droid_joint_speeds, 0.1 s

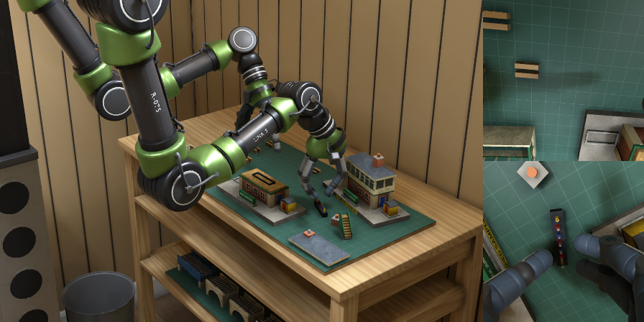R joints -4 6 104 -16 -77 -154, 543 -213 63, -7 3 -100, -92 39 7, 17, tips 0 -18 145, 12 17 146, -12 16 146. L joints -11 20 89 39 -98 110, 573 58 93, 0 0 -100, 0 -100 0, 126, tips 0 75 145, 12 -73 147, -12 -73 147. Torso joints 702. Base. Camera -471 -1318 862, 53 73 -44, 81 -59 -1

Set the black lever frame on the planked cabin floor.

[0.00, -0.03, -0.13, -0.01, 0.15, 0.04, 0.86, 0.000, 0.000, 0.000, 0.000, 0.000, 0.000, 0.000, 0.000, 0.000, 0.00, 0.00, 0.00, 0.00, 0.00, 0.00, 0.00, 0.000, 0.000, 0.000, 0.000, 0.000, 0.000, 0.000, 0.000, 0.000, 0.000, 0.000, 0.000, 0.00]
